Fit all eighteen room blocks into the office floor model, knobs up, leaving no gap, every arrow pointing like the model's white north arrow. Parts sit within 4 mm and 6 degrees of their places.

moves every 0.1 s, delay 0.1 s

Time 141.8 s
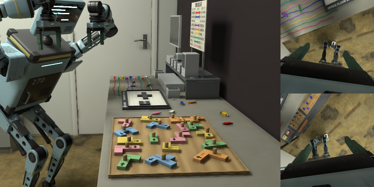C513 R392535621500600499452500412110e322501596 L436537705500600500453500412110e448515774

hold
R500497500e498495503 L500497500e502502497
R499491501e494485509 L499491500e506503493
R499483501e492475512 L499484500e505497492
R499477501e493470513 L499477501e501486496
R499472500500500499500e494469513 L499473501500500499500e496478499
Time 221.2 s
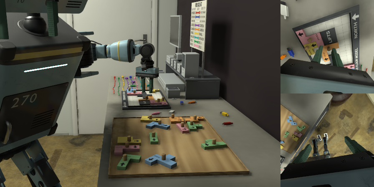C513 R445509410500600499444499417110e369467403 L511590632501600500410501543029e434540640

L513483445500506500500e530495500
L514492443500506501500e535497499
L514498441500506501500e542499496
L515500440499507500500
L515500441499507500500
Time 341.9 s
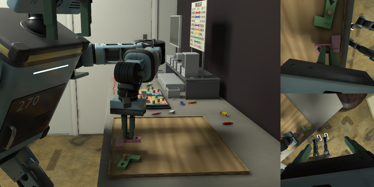C513 R466509413500600500462500408110e392467390 L493593491500600500403500523011e515532562

L527472541500489500500e490485551
L531482547500485500500
L531493550500483500500
L530498553501482500500
L528499555501481500500
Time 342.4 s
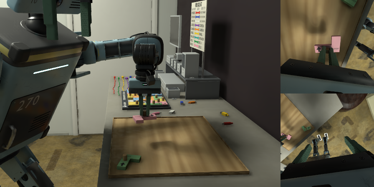C513 R466509413500600500462500408110e392467390 L508582515500600500400500498011e508526589

L524500556501481500500e471503550
L519500557500482500500e466503548
L515500559500482500500
L510500560501481500500
L505500561501481500500
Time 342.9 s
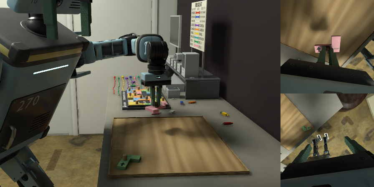C513 R466509413500600500462500408110e392467390 L518582546500600499407500463011e491530615

L501500560501482499500
L496500561501482499500
L492499560501482500500
L487499560501481500500
Re499500500 L483500558500481500500e447512519
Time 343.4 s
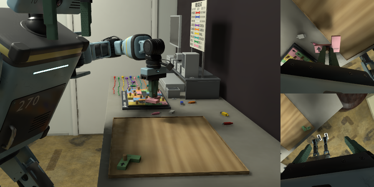C513 R466509413500600500462500408110e392467390 L515582579500600500425500434011e465534633

L479500556500482500500e447514514
L476500556501481500500e447513510
L474500555501481500500e448508506
L474500555500481500500e449500503
L474501555500482501500e452496499
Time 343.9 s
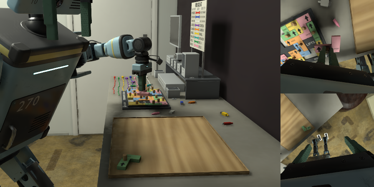C513 R466509413500600500462500408110e392467390 L502582610500600500453501412011e436541639

L475504553501483501500e458499498
L478512546501485500500e465503496
L483518538501487500500e473502496
L488521525501492500500e484505497
L494518513500496500500
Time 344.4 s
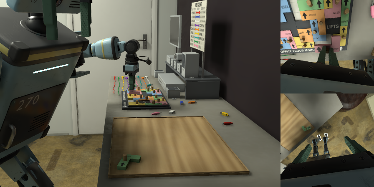C513 R466509413500600500462499408110e392467390 L490588634499600501480501402011e415540638

L498511505500499500500
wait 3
L500500500
hold
hold
L500505501500500499500
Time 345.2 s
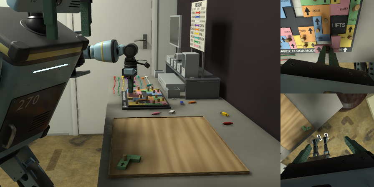C513 R466509413500600499462499408110e392467390 L489592636500600501481501402011e413542637

L499510501
L499513501499499499500
L500513501
L501511500500500499500
L501508500
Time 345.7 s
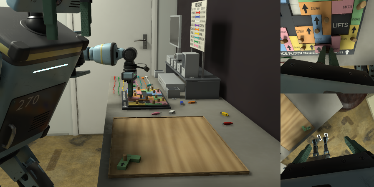C513 R466509413500600499462499408110e392467390 L489598637501600500482500402011e411542637

L500506500
L500505500
L500505500
L500504500e500503500
L500503500e500503500
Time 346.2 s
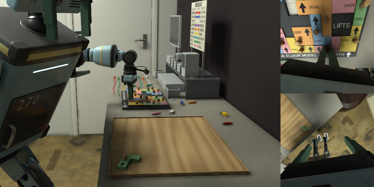C513 R466509413500600499462499408110e392467390 L489601636502600500482501402011e411543637

Le500501500
hold
hold
L499501500500500500510
L499501500500500500506
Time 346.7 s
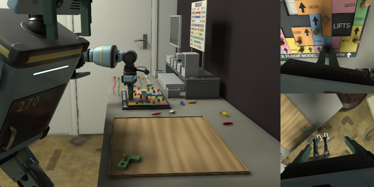C513 R466509413500600499462499408110e392468391 L489601636502600500482501402011e411543637

hold
hold
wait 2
L500489500
L502478497500500500512e502498501
L507471486500502500500e510497503
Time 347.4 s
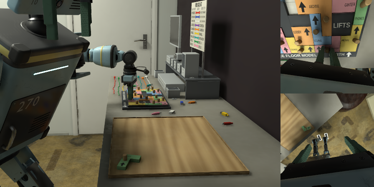C513 R466509413500600499462499408110e392468391 L489600636502600500482501402017e411543637

Re500498499 L513468474500506500500e518495504
Re500501499 L519469461500514501500e528494505
L523473452500522501500e538493505
L526484446500528500500e545494503
L527494443500532500500e550494501
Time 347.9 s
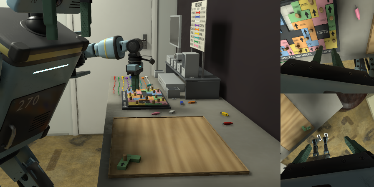C513 R466509413500600499462499408110e392467390 L497584621501600500463501407029e423540639

L526499443500533501500e553493498
L526500443499533500500e555493494
L524501442499533500500
L522500440499533500500
L518500440500532500500
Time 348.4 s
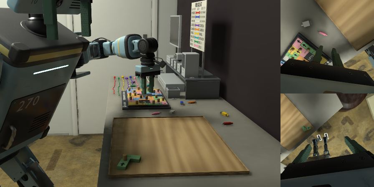C513 R466509413500600499462499408110e392467390 L512582590501600500416501446029e452536637

L514500438500533500500
L508500438499532500500
L503500437499532500500e550492468
L497500438499532500500
L493500437500533500500
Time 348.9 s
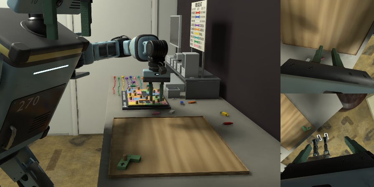C513 R466509413500600499462499408110e392467390 L518583557500600500400500504029e481532624

L488500439500533500500
L484500439499533500500e537494452
L480500440499532500500e533492449
L478500440500533500500e530493447
Re500500500 L477500441500533500500
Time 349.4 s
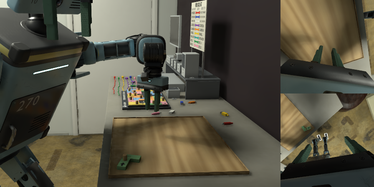C513 R466509413500600499462499408110e392467390 L512582523500600500421500562029e503529599

L477500442499532500500
L477501442499532500500e516499438
L478499441499532500500e510495436
L477504442500533500500e506501437
L478509443499532500500e501506439
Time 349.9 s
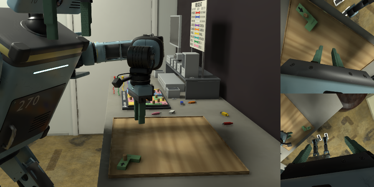C513 R466509413500600499462499408110e392467390 L501582491500600500472500596029e515528566

L480516450500529500500e497509446
L484519459499525500500e494509455
L489522472499517500500
L494519484499508500500
L498510493499503500500
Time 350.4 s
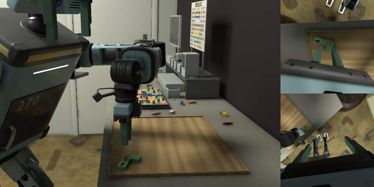C513 R465509413500600499462499408110e392467390 L491591466500600501521500598029e514532539

hold
L500501501
hold
hold
hold
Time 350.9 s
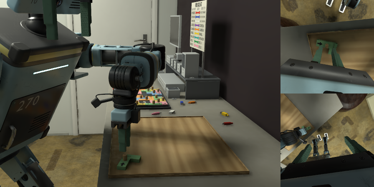C513 R466509413500600499462499408110e392467390 L491594464500600500523500597029e513534537

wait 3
L500506499
L500512499
L500517499
L501518499
L500514500
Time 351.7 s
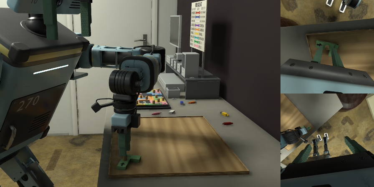C513 R466509413500600499462499408110e392467390 L491598464500600500523500597029e513537537

L500508500
L500503500
hold
L500500500500500500470
hold
